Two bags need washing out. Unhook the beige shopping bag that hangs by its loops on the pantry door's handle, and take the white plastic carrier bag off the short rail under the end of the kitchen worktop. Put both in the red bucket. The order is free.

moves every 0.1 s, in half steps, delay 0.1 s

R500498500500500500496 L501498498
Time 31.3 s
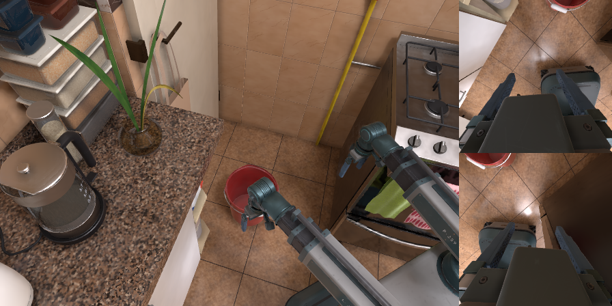C554 R627769426500600500589500545080e636706402 L526769368500600500589500546080e542706347

R474498508505496507500
R432496521515492518492
R403492527521488524500 L500498500
R395486530523488527495
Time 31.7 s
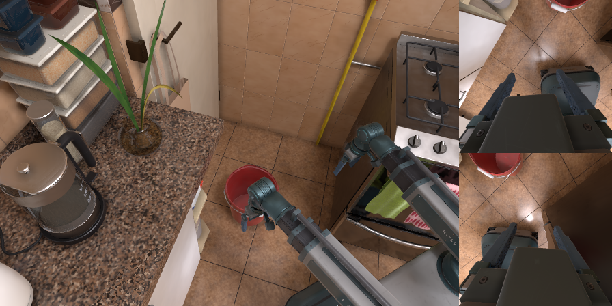C554 R618769429492599507587504549072e634706401 L526769368500600500589500546080e542706347

R395482530523488527500
R394476527523486527496
R394472524523486527500
R395466522522488529496
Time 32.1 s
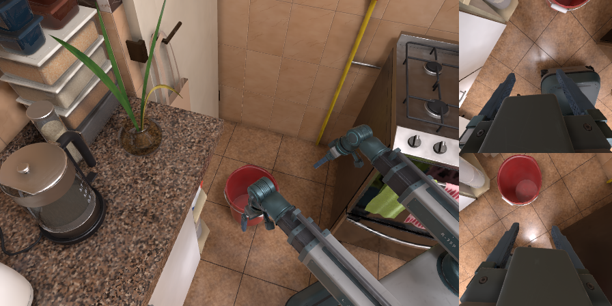C554 R596765435473594521581511558063e626706400 L526769368500600500589500546080e542706347

R396462521522488529500
R398458517523486527496
R398454513523486527500
R400450509522486529495
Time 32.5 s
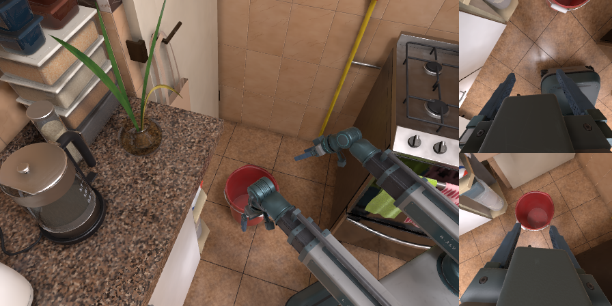C554 R571757439451580533571516568055e616706398 L526769368500600500589500546080e542706347

R402446506522488529500
R403442504523488527496
R407438502523486527500
R410436496523486527496
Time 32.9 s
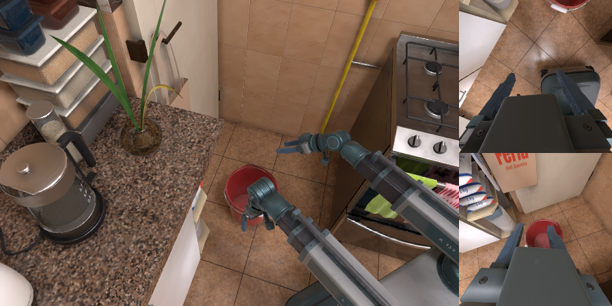C554 R553747441435566539563517576046e610706396 L526769368501600500589500546080e542706347

R412434493522488529500
R414430489522486529496
R417428487522486529500
R422428483523486527495
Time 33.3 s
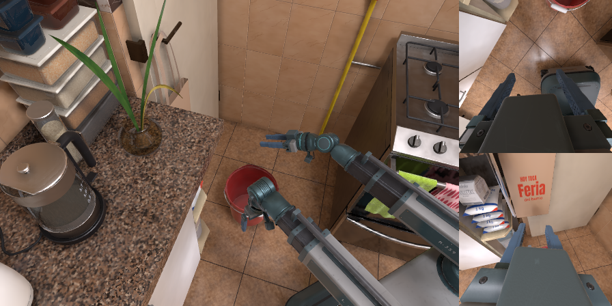C554 R535734439420545541552515584038e602706395 L526769368501600500589500546080e542706347

R425426478523488527500
R427424474523488527496
R431422472522486529500
R435422469522486529496
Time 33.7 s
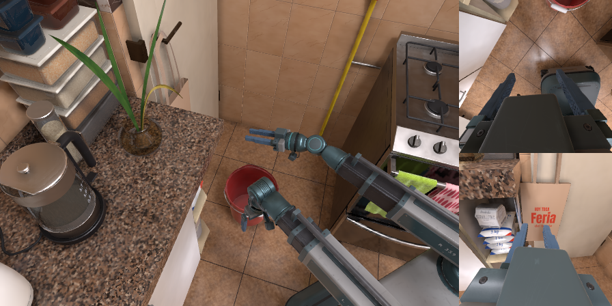C554 R519720435411522539542509590029e593706393 L526769368501600500589500546080e542706347

R439422465522486529500
R444422461523486527500
R461440468518490522500
R482466483509494512500
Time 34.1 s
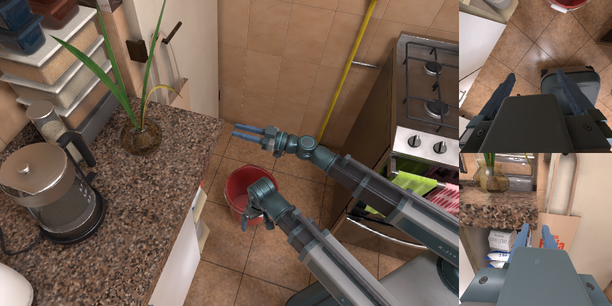C554 R506706428405499532532501595025e585706391 L526769368501600500589500546080e542706347

hold
hold
hold
hold
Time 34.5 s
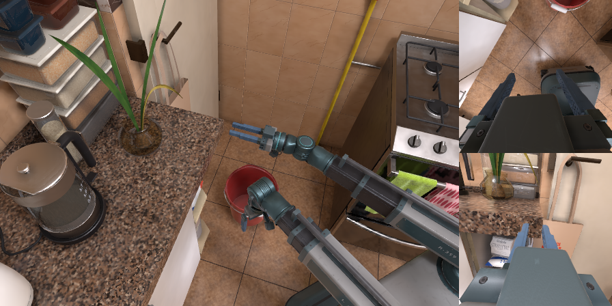C554 R505704427405496530531500595025e583706391 L526769368501600500589500546080e542706347

hold
R504496498
hold
hold
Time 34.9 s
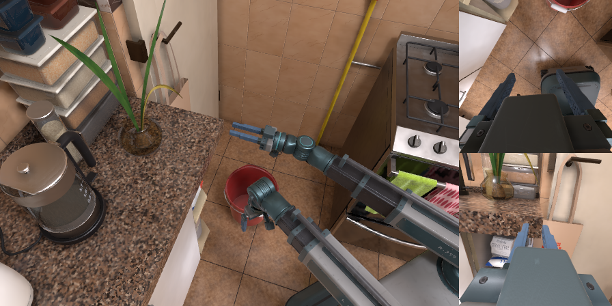C554 R505704427405495530530500595025e583706391 L526769368501600500589500546080e542706347

R501496498
hold
R501498498
R501506498e500510500 L501508498e500510500
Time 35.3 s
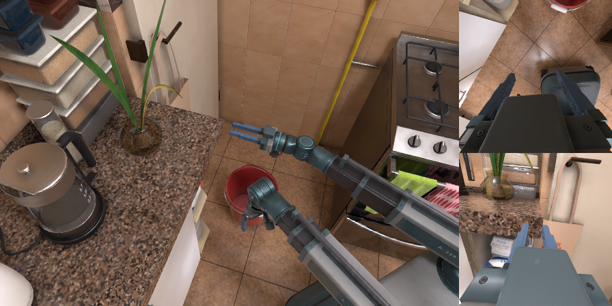C554 R505704427405495530530500595025e583706391 L526769368501600500589500546080e542706347

R501522498e500526500 L501522498e500526500
R501538498e500538500 L501540498e500538500
R503550499e501544498 L502552501e500544500
R503556499e501546498 L502558501e500546500
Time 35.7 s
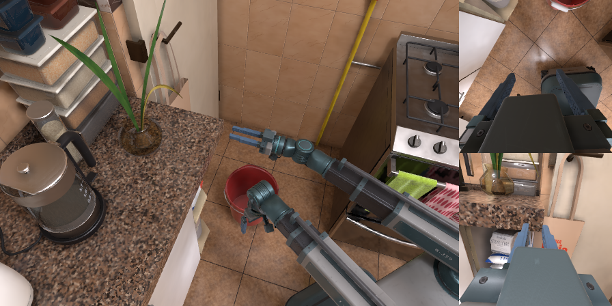C554 R505710427405496530530500595025e583711391 L526775368501600500589500546080e542711347

R503552499e500546500 L501556498e500546500
R501548498e500546500 L501556498e501546498
R501546498e500546500 L501556498e500546500
R501544498e500546500 L500552500e500546500
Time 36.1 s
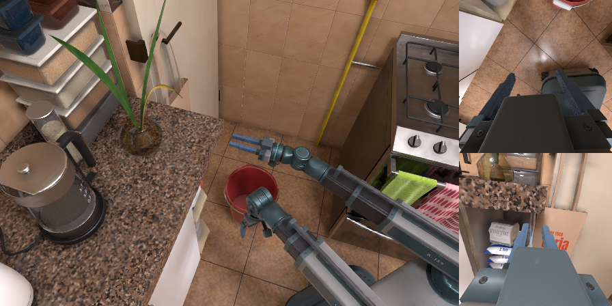C554 R505721427405497530530500595025e583721391 L526785368501600500589500546080e542721347

R501534498e500546500 L501542498e500546500
R501518498e500528500 L501526498e500528500
L503506499
hold
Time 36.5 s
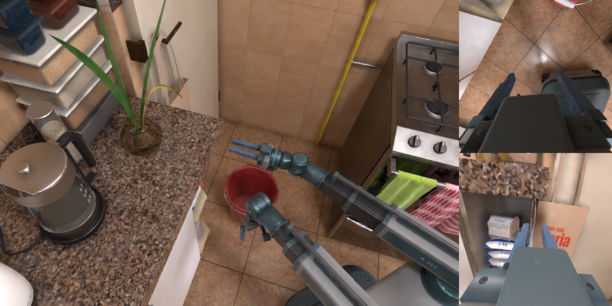C554 R505727427405495530530500595025e583730391 L526793368501600500589500546080e542730347

hold
hold
R473496510
R443496518
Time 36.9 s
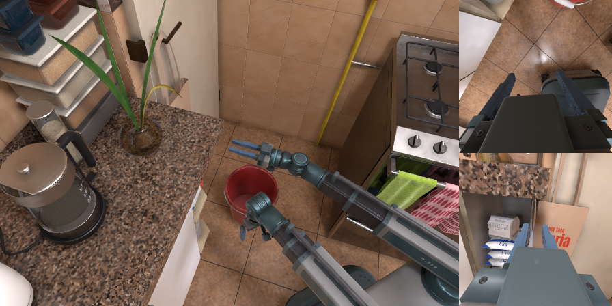C554 R505727427405495530530500595025e583729391 L526792368501600500589500546080e542729347

R427498523
R430496522
R431496523
R432496521
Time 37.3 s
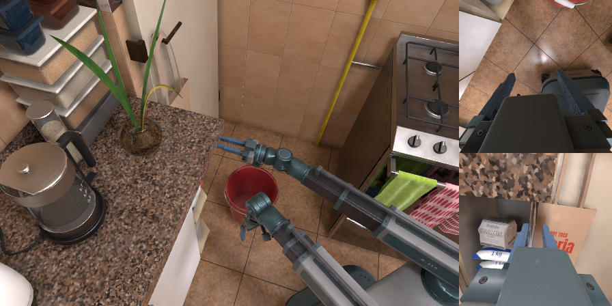C554 R490727432405495530530500595025e570729396 L526792368501600500589500546080e542729347

R432496521
R437496521501502498500
R460496514
hold
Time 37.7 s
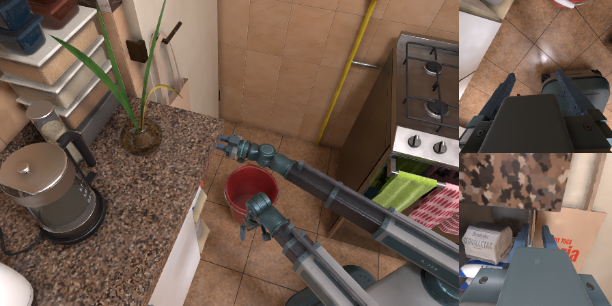C554 R476727437405495531531500595025e556729401 L526792368501600500589500546080e542729347

R502496497500500500500
hold
R497496501
R476494514
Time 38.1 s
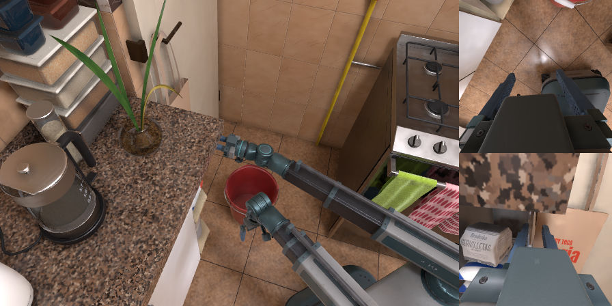C554 R475727437405496531531500595025e554729401 L526792368501600500589500546080e542729347

R452494523
R442494524499498502500
R448494518
R459494515
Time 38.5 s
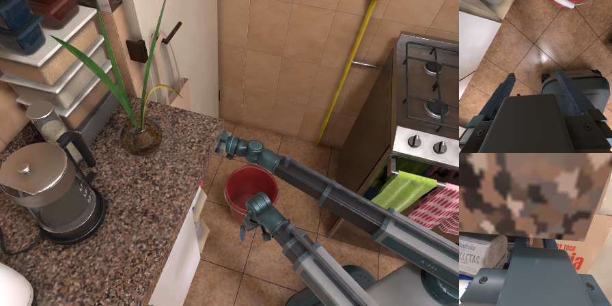C554 R466727441405495530530500595025e546729406 L526792368501600500589500546080e542729347

R466496511
R472496509
R472496509
R472496509
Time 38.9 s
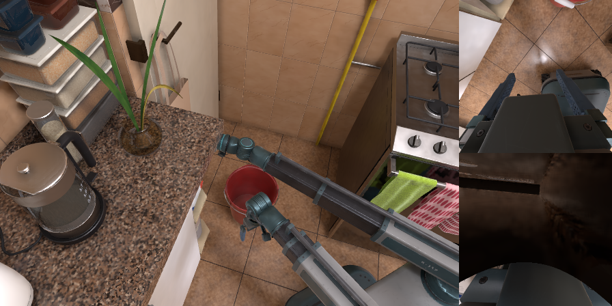C554 R458727444405495530530500595025e538729409 L526792368501600500589500546080e542729347

R473496507
R473496507
R474496508
R484496504
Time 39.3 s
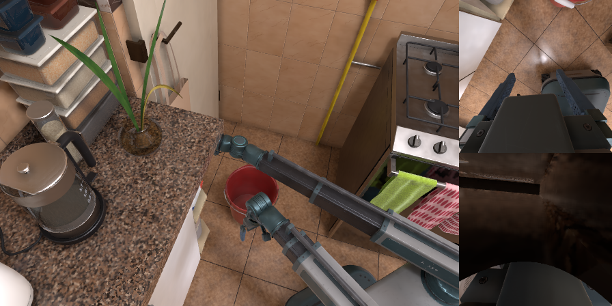C554 R452727446405495530530500595025e532729411 L526792368501600500589500546080e542729347

hold
hold
R503494499502500501475
hold
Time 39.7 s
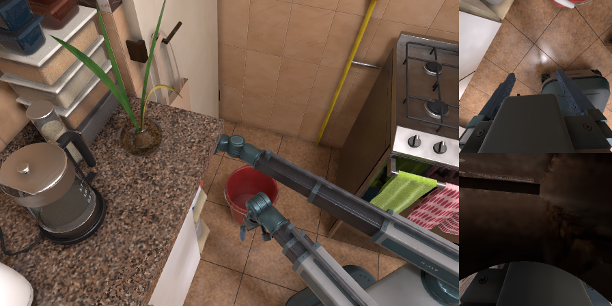C554 R450727446405495530530500595025e530729412 L526792368501600500589500546080e542729347

R503496499500500500500
hold
hold
hold
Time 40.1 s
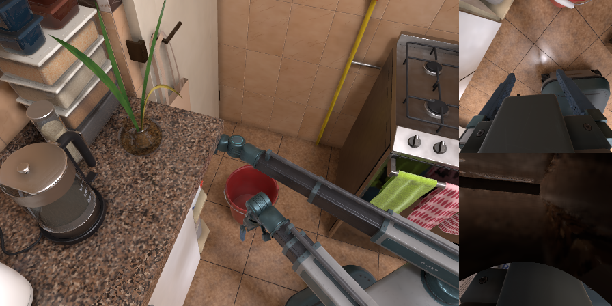C554 R451727446405495530530500595002e530729412 L526792368501600500589500546080e542729347

hold
hold
hold
hold
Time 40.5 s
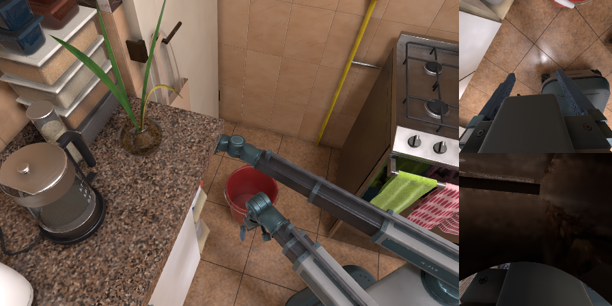C554 R451727446405495530530500595002e530729412 L526792368501600500589500546080e542729347

hold
hold
hold
hold
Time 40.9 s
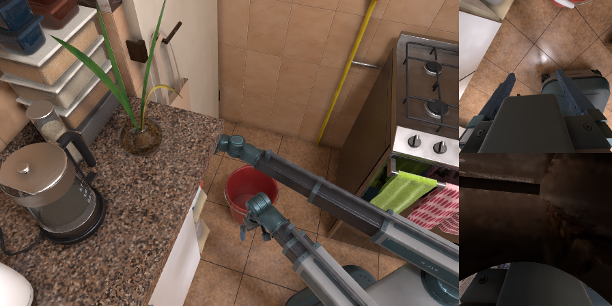C554 R451727446405495530530500595002e530729412 L526792368501600500589500546080e542729347

hold
R515522518497500489500
R532548537492500477500
R545562547491502472500
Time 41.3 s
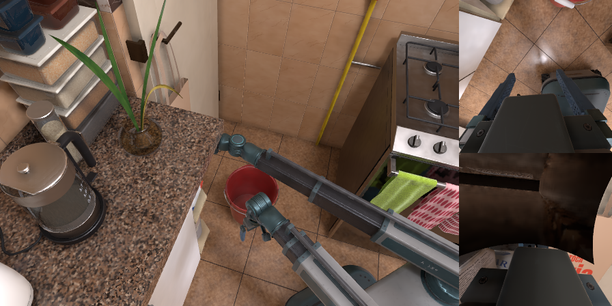C554 R452730449405500530530500595002e531729413 L526792368501600500589500546080e542729347

R550564545492502470500
R559560538491500472500
R571556534492500474500
R583548525492500477500
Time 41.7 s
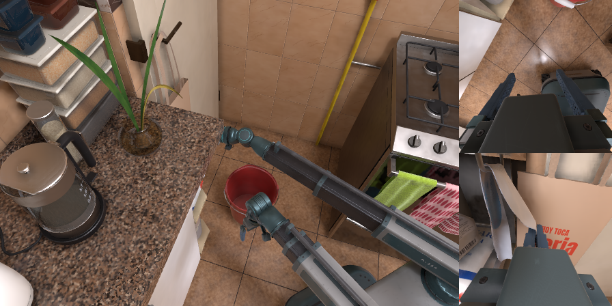C554 R463743458407520530531500595002e539729421 L526792368501600500589500546080e542729347

R594542522494502478500
R599536516495500481500
R599532513496500484500
R595526511495500485500
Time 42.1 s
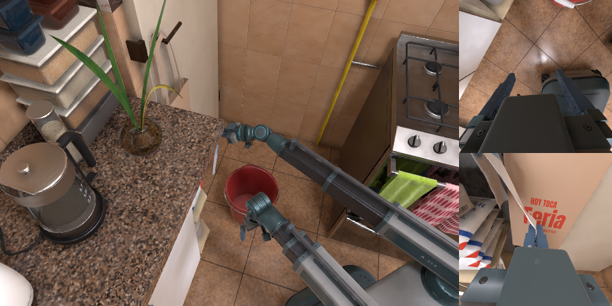C554 R485752462411536529531500595002e558729425 L526792368501600500589500546080e542729347

R589520505497500489500
R584510502
R579502499499500497500
R575498497
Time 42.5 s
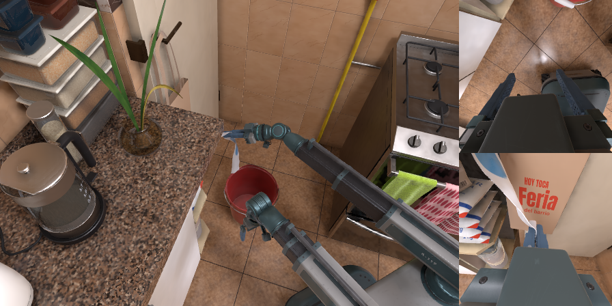C554 R501756463413541528531500595002e569729426 L526792368501600500589500546080e542729347

R574498496
R574498496
R575498497
R575502497499500497500
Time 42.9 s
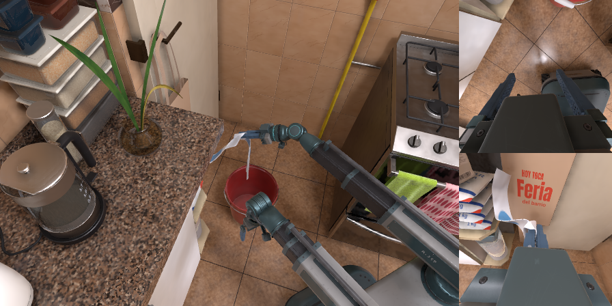C554 R519756462414542528531500595002e587729424 L526792368501600500589500546080e542729347

R571510497497500494500
R551532499494500483500
R530554501492500470500
R512566500489500463500
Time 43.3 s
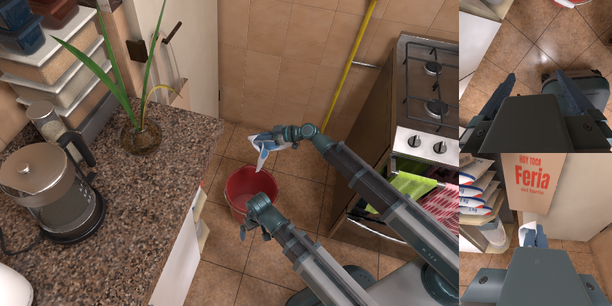C554 R529761462417549527531500595002e595729424 L526792368501600500589500546080e542729347

R506566497488500461500
R509562496488500461500
R512558495490500462500
R512554495490500462500
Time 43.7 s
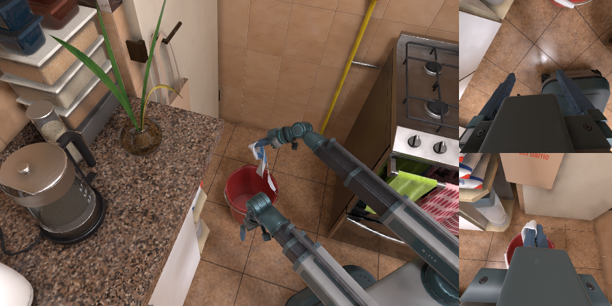C554 R531775461433572522531500595002e588729427 L526792368501600500589500546080e542729347

R514548496487500462500
R514544496487500462500
R511538497489500463500
R507532495490500462500
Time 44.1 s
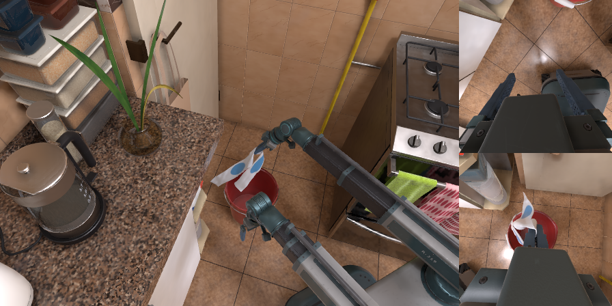C554 R533785461455588514530500595002e578729431 L526792368501600500589500546080e542729347

R509528496490500462500
R511522497489500463500
R512514495489500463500
R512510495487500462500
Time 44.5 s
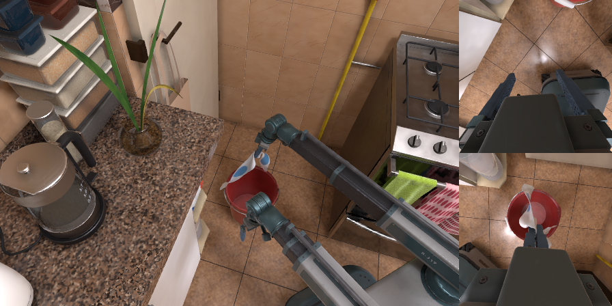C554 R536791460483598506530499595002e562729437 L526792368501600500589500546080e542729347

R512504495488500465500
R508500498492500477500
hold
hold
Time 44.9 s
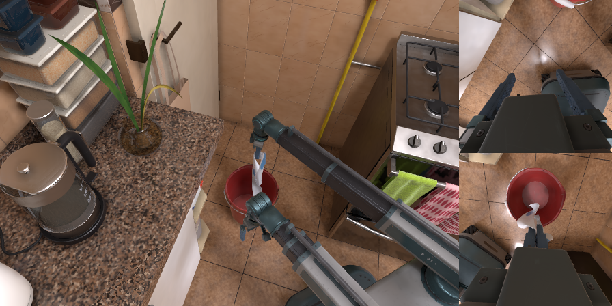C554 R537792459500600500530500595002e554729440 L526792368501600500589500546080e542729347

hold
hold
hold
hold
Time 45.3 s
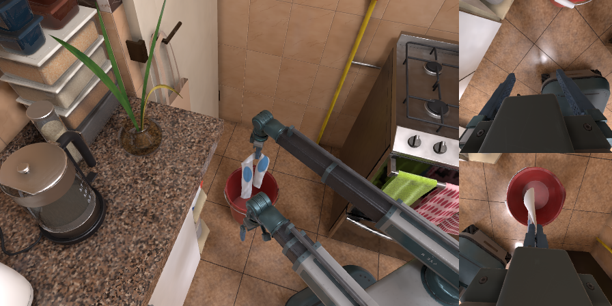C554 R537792459500600500530500595002e553729440 L526792368501600500589500546080e542729347

hold
hold
hold
hold
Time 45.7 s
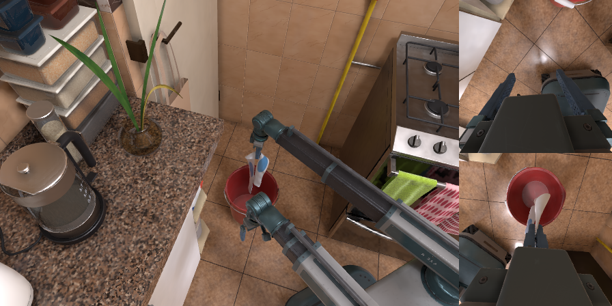C554 R537792459500600500530500595002e553729440 L526792368501600500589500546080e542729347

hold
R501496498
hold
hold
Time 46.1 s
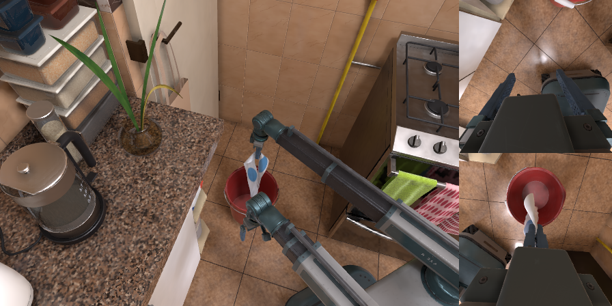C554 R537792459500600500530500595002e553729440 L526792368501600500589500546080e542729347

hold
hold
hold
hold
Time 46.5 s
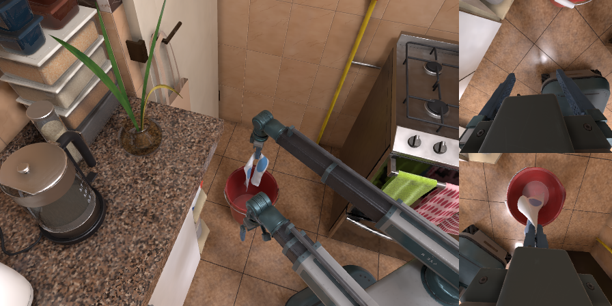C554 R537792459500600500530500595002e553729440 L526792368501600500589500546080e542729347

hold
hold
hold
hold
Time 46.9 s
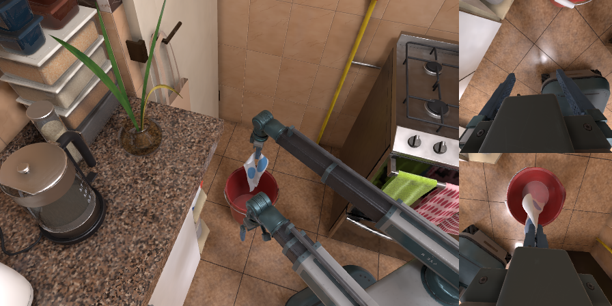C554 R537792459500600500530500595002e553729440 L526792368501600500589500546080e542729347

hold
hold
hold
hold
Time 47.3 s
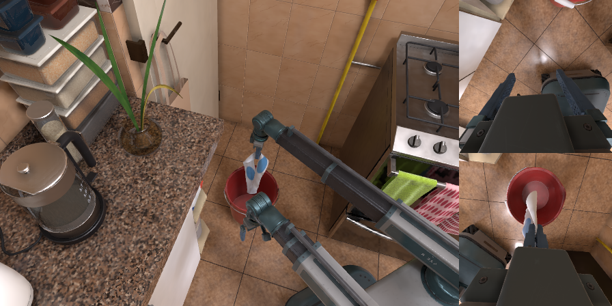C554 R537792459500600500530500595002e553729440 L526792368501600500589500546080e542729347

hold
hold
hold
hold
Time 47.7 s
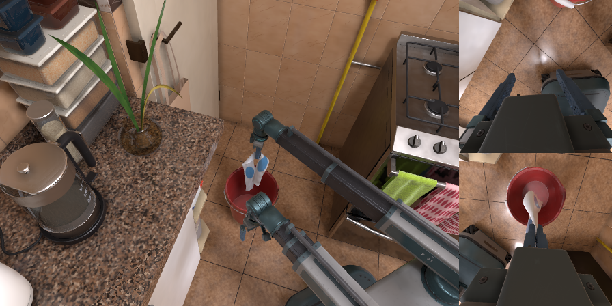C554 R537792459500600500530500595002e553729440 L526792368501600500589500546080e542729347

hold
hold
hold
hold
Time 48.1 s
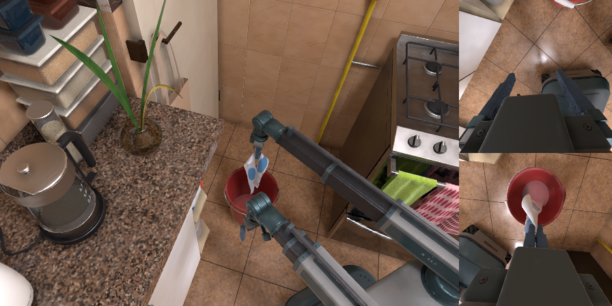C554 R537792459500600500530500595002e553729440 L526792368501600500589500546080e542729347

hold
hold
hold
hold
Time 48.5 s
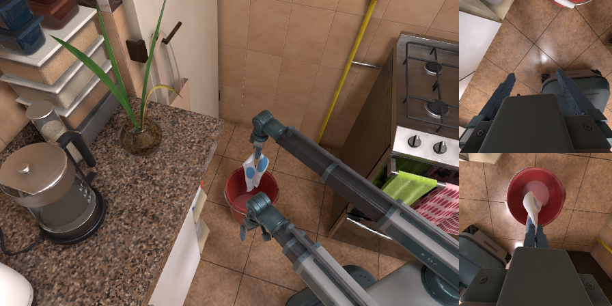C554 R537792459500600500530500595002e553729440 L526792368501600500589500546080e542729347

hold
hold
hold
hold
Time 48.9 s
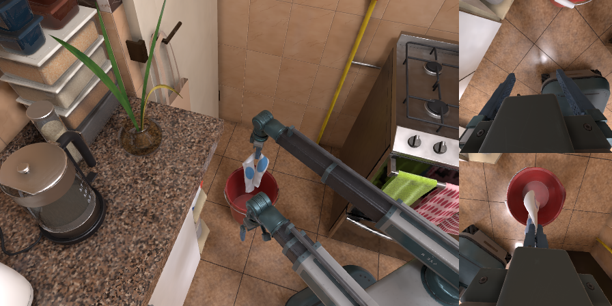C554 R537792459500600500530500595002e553729440 L526792368501600500589500546080e542729347

R500498500 L500500500
R500506500e500510500 L500506500e500510500
R501516498e501520498 L500516500e500520500
R501528498e501532498 L501528498e500532500
